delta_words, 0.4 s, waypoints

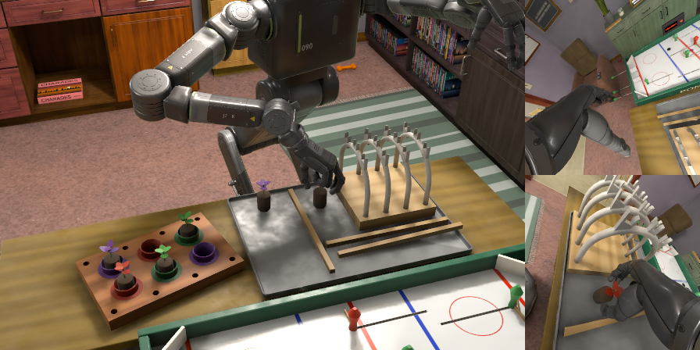R 123 914 1236, 0 100 0, 97 0 -25, 48, tips 15 15 124, 24 78 125, 6 79 125, -10 40 66, -21 39 60. L 473 553 1204, 0 100 1, -50 -1 87, 96, tips 15 12 123, 21 -106 124, 4 -106 125, -13 -107 122, -28 -104 102. Base. Camera 979, -1 58 82, 100 2 0

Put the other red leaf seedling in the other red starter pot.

R down 17 tipaway 0 close 17t500510500i500491500m500492500r500500499l499501499 L right 0 B500500500
